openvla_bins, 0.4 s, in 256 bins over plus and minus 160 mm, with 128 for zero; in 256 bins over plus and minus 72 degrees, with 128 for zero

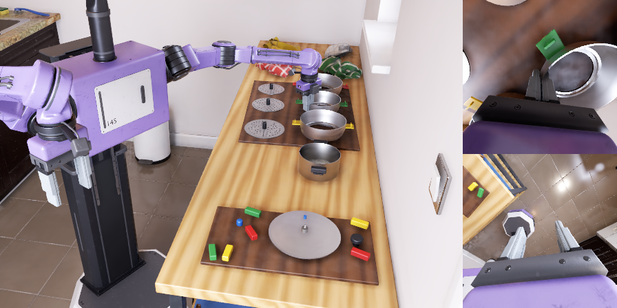R -307 67 875, -1 85 52, -59 42 -69, 60. L 315 -193 1902, 5 83 55, 84 -33 42, 7. Base. Camera 871, 0 -85 -52

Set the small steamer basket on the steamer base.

128 128 128 128 128 128 164 129 117 121 128 128 128 1 128 128 128
